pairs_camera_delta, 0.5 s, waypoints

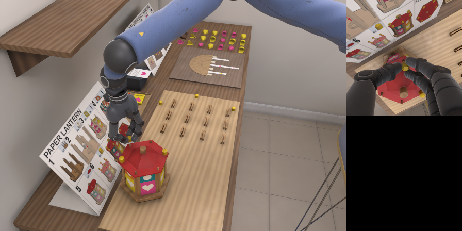R -157 74 1064, 6 72 69, 72 -51 47, 4, tips 0 -15 176, 15 12 178, -15 11 178. Base. Camera 1742, 1 -77 -64

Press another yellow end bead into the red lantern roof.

position x=+0 y=+8 z=+9 rotation rx=-0.1 ry=-0.4 rz=+0.2 grip=-4 thumb thumb_x=+0 thumb_y=+6 thumb_z=-2 index index_x=+0 index_y=-5 index_z=-2 middle middle_x=+0 middle_y=-5 middle_z=-2 | base forward=+0 left=+0 turn_left=+0.0
